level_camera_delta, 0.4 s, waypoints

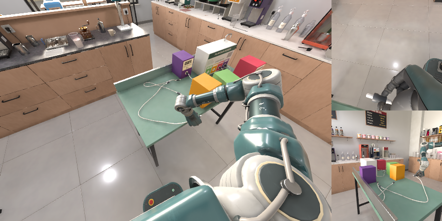R 210 622 409, 33 76 55, 47 38 -80, 3, tips 16 34 124, 17 58 126, 7 45 62, -10 43 56, -22 42 51. Base. Camera 685, 0 80 61, 100 0 0

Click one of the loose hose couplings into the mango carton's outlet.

R547500524509451509497t502515495i502485495m500500500r500500500l501499501
